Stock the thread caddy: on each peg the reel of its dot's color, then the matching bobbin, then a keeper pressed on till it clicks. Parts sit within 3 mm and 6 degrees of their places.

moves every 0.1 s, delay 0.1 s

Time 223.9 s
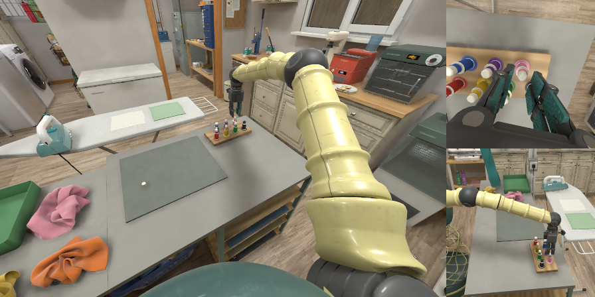C540 R515622482499600500595500532031e560528375

R465497462e498472488
R463505460e495476489
R462507459e492479490
R462507459e489481491
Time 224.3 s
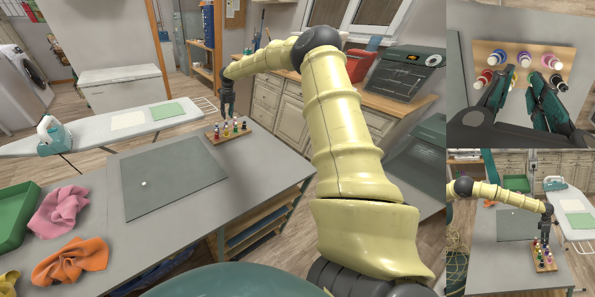C540 R501621466500600501595500532031e558517369

R462506460e487483491
R463507460e486485492
R463508460e484486492
R462507460e482486492
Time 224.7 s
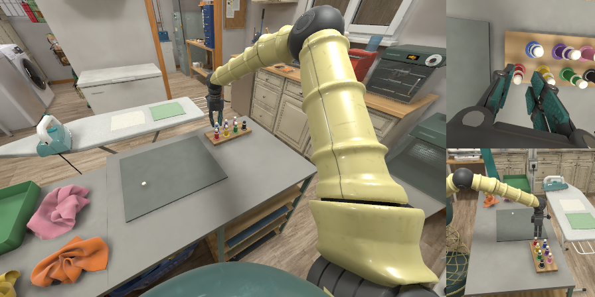C540 R485624449500600500595500532031e552509366

R462507460e480487492
R463507459e478488492
R463507460e477489491
R462507460e475490491
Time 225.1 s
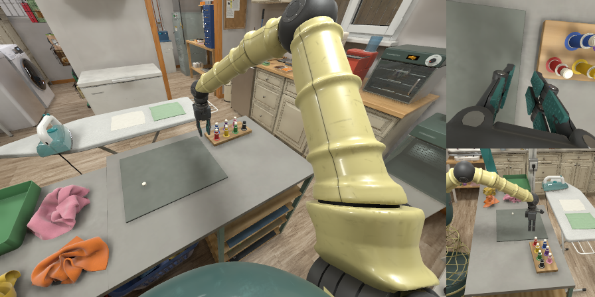C540 R469628431500600500595500532031e542504362

R463508459e474492491
R463508459e473492491
R462507459e472493490
R462506460e471493489
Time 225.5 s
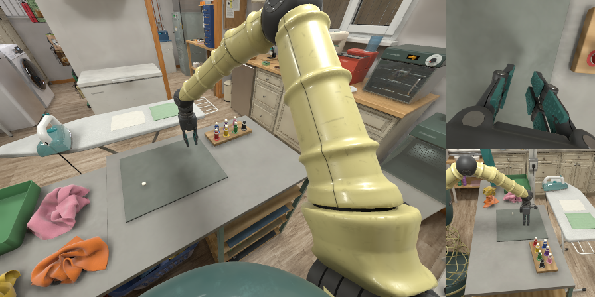C540 R453631414500600500595500532031e530500357

R463508460e470495489
R463508460e469495488
R463507461e468497487
R463507460e468498486
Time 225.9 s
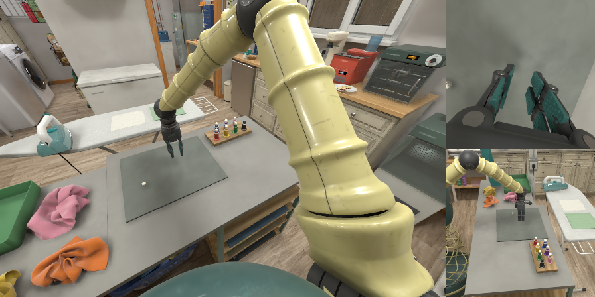C540 R437634397500600500595500532031e515498352

R463508459e468499486
R463508460e467499486
R464507461e467500485
R465507462e469501484
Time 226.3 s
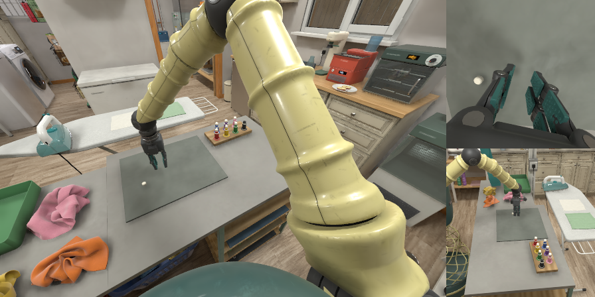C540 R421638379500600500595500532031e501497345

R469507466e473503485
R478504475e481502490
R487502485e489501494
R493501492e495501498
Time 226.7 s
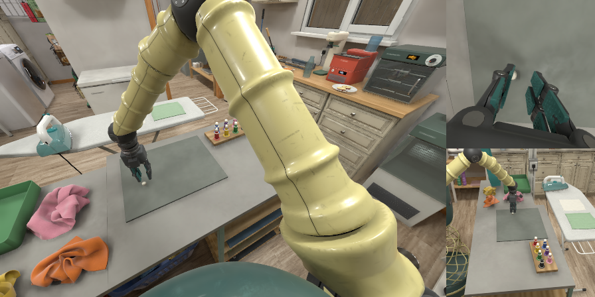C540 R410640367501600500595499532031e492498340

R496501496
hold
hold
hold
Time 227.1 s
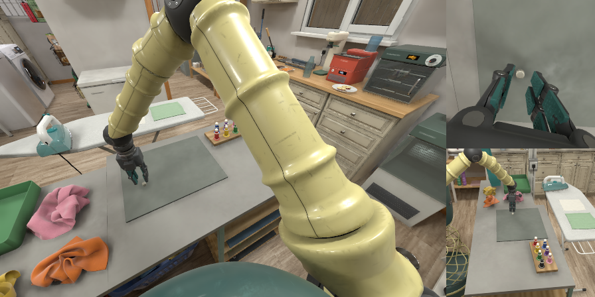C540 R408640365500600500595500532031e491498340

R500511499
R499521499
R499522499
R499516500
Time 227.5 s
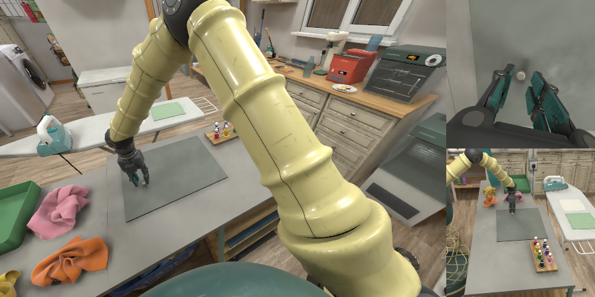C540 R408646365500600500595500532031e488502340

R500510500
R500505500
R500502500
hold
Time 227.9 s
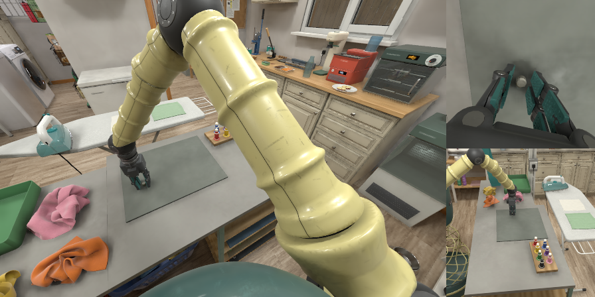C540 R408650365500600500595500532031e486503341

hold
R500500500500500500469
hold
hold
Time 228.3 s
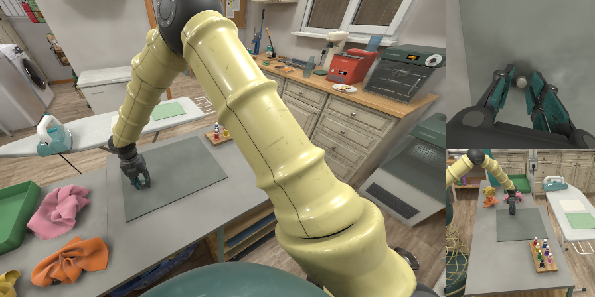C540 R408650365500600500595500532016e486503341

hold
hold
hold
R504489503
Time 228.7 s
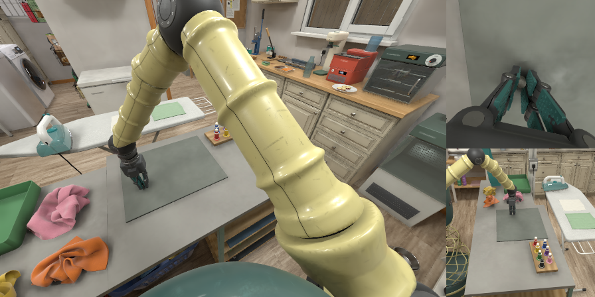C540 R408650365500600500595500532013e486503341

R511480509
R523478520e529488509
R534484529e536491515
R539487535e538493516
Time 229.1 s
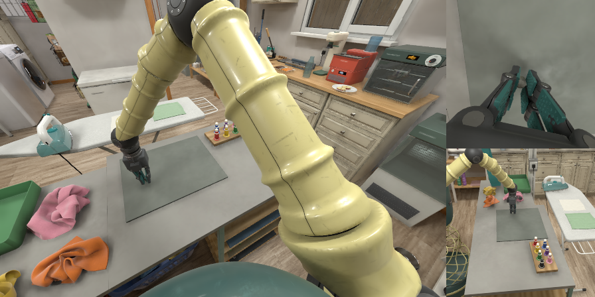C540 R415643371500600500595500532013e497499344

R540489536e537495515
R541490536e537496514
R541490536e537497513
R541491536e536499512
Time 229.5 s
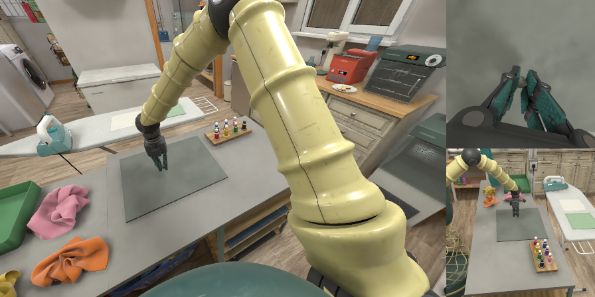C540 R432638386500600500595501532013e514497351

R541490536e536499511
R540490535e535500510
R540490535e535501509
R540490536e534503508
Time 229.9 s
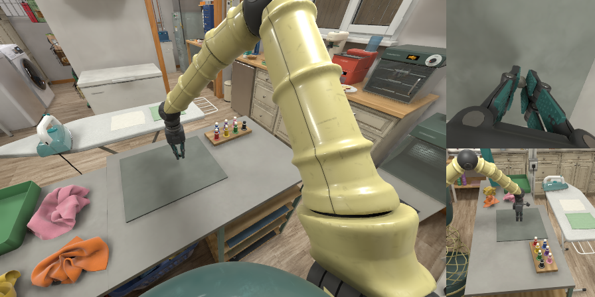C540 R450634402500600500595500532013e530497355

R540490536e534503507
R540490536e533504507
R541490536e532505506
R540491535e530506506
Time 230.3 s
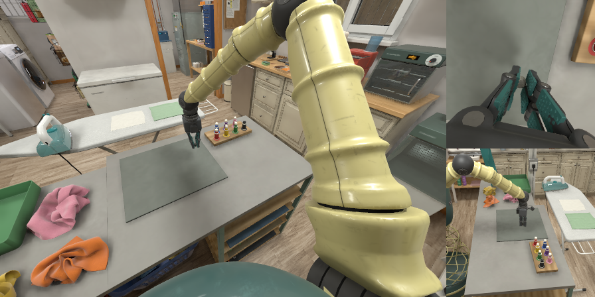C540 R467630418500600500595501532013e545499359

R540490536e529507505
R540490536e528508505
R541490535e527509505
R541490536e525509505
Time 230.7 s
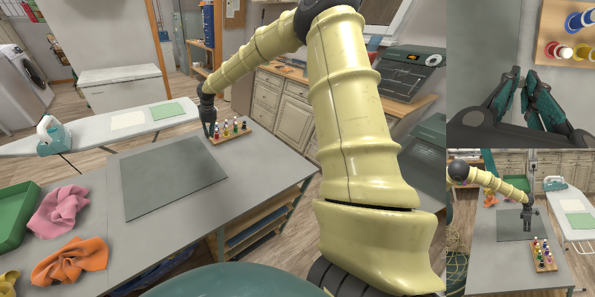C540 R485625433500600500595501532013e557503361

R540492536e523511505
R541493536e521513506
R541494536e519514506
R541495536e517515507
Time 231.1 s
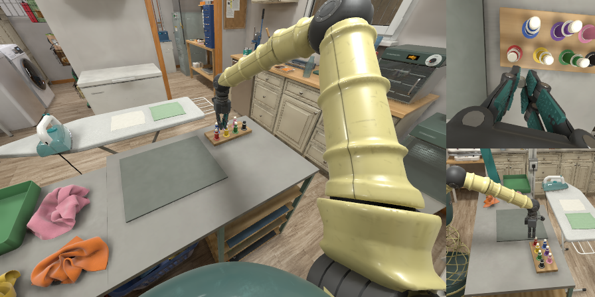C540 R502622449499600499595501532013e567508364

R541497536e515518508
R541499536e513519509
R540500536e511520509
R538500534e509521509
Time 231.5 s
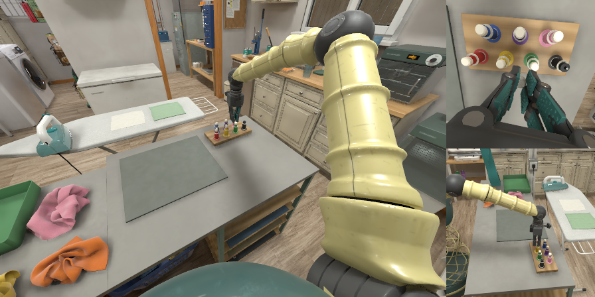C540 R520621465499600499595501532013e573517368

R534500530
R525499522
R515499513
R507499506
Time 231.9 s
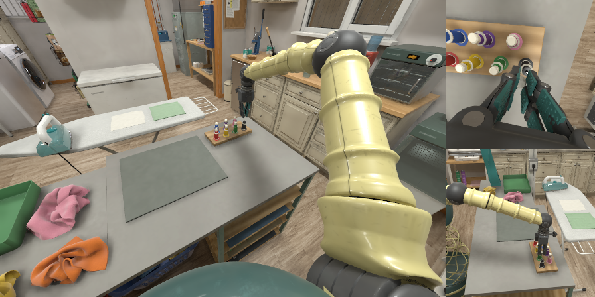C540 R533621476499600499595501532013e575524370

R503499503
hold
hold
hold
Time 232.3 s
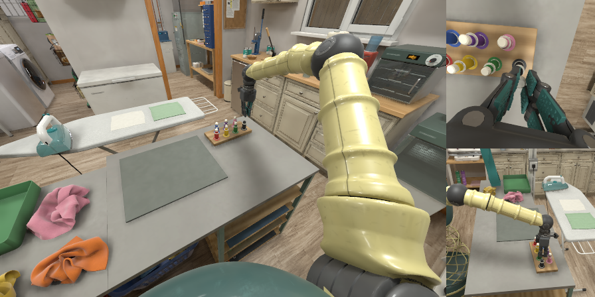C540 R535621478500600500595500532013e575524371

hold
hold
hold
R499499499
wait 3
R498508499
R497517498
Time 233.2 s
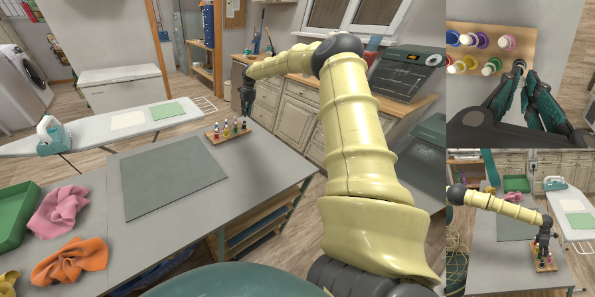C540 R534621478500600500595500532013e574525371

R498519498
R499514499
R500509500
R500507500
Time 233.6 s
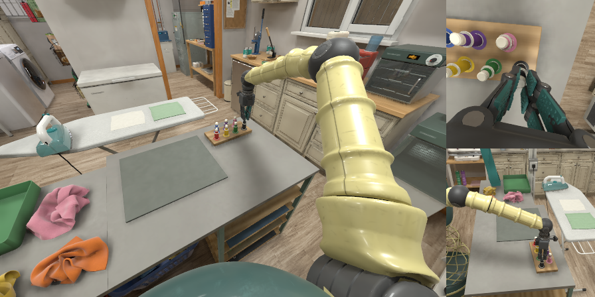C540 R534629477500600500595500532013e574527372

R499507500
R499507499
R499505499
R500504499
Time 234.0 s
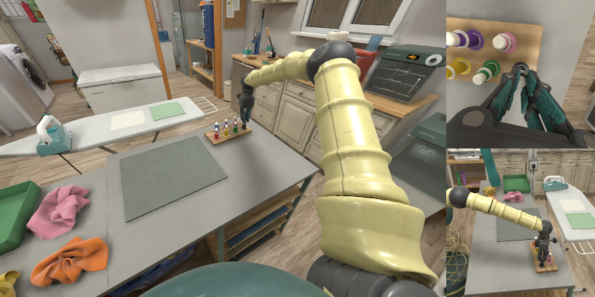C540 R534632477500600500595500532013e573528373

hold
hold
hold
R499502499500500500518
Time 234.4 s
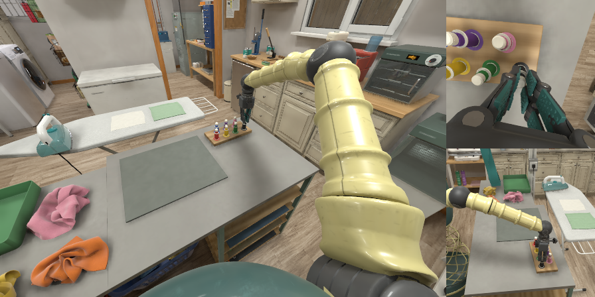C540 R534632478500600500595500532013e573528373

R499501499
R499500499
hold
hold
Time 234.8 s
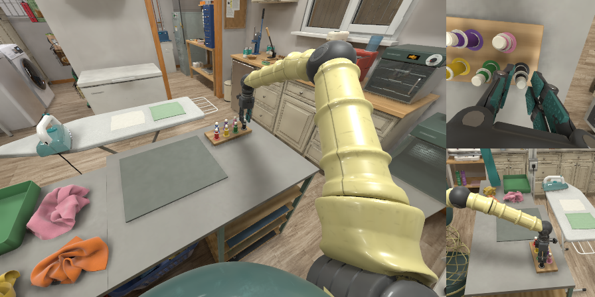C540 R534632477500600500595500532031e573528373

hold
hold
R500488499500500500529e504497498
R500474496e506488494
R498461487e509476488
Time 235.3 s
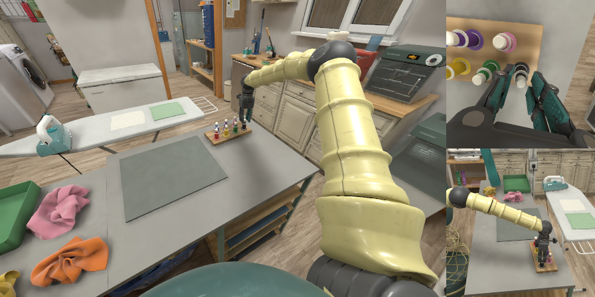C540 R534629477500600500595500532048e575526371

R497457476e513467481
R497460468e516464477
R498468466e517468477
R498479474e513478483
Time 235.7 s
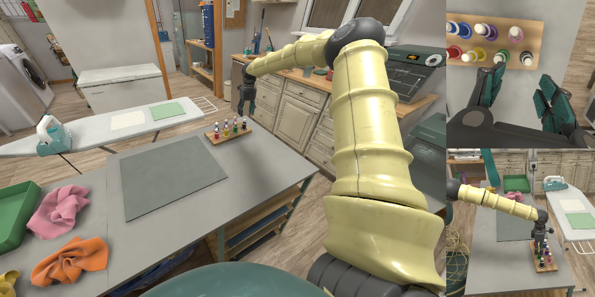C540 R533612467500600501595500532060e582511362

R499488483
R499495491
R499497495
hold
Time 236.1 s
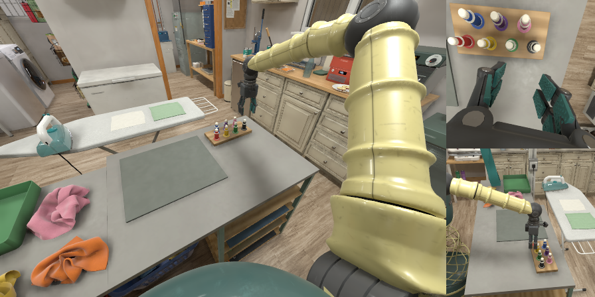C540 R533608460500600501595500532060e584507359

hold
hold
hold
hold
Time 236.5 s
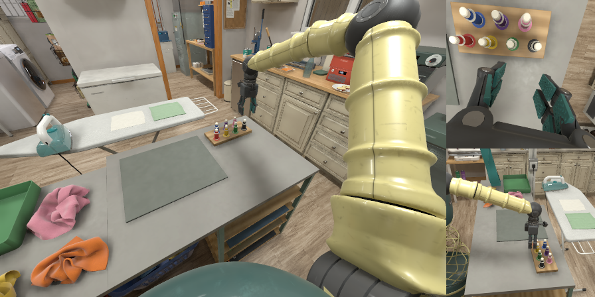C540 R533607460500600500595500532060e584507359

hold
hold
hold
hold
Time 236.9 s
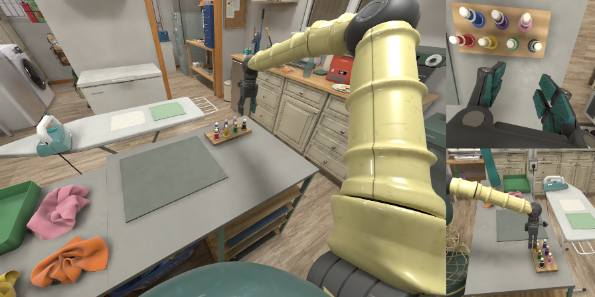C540 R533607460500600500595500532060e584507359

hold
hold
hold
hold
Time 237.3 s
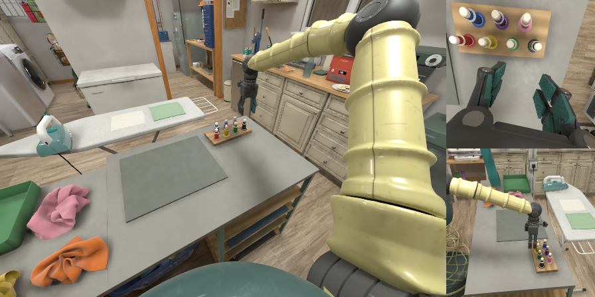C540 R533607460500600500595500532060e584507359

done
